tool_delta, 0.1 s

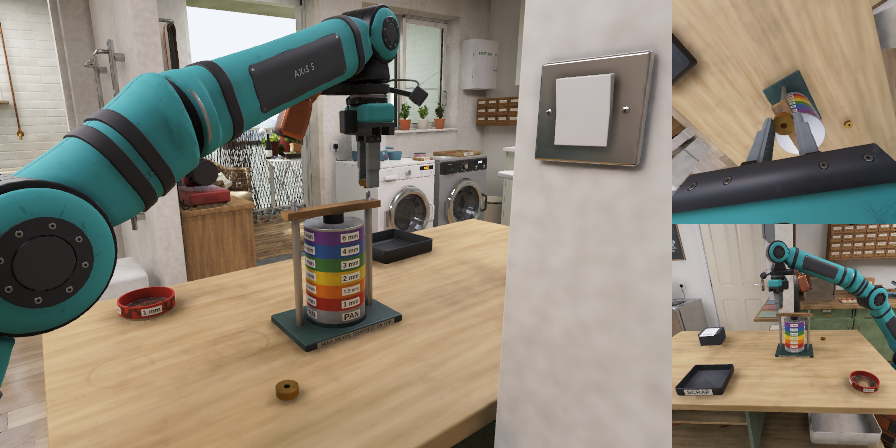R 52 100 735, 0 100 0, 28 0 -96, 27. Base. Camera 342, -1 23 97, 100 2 0

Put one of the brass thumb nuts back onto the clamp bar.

R500500503500500500473
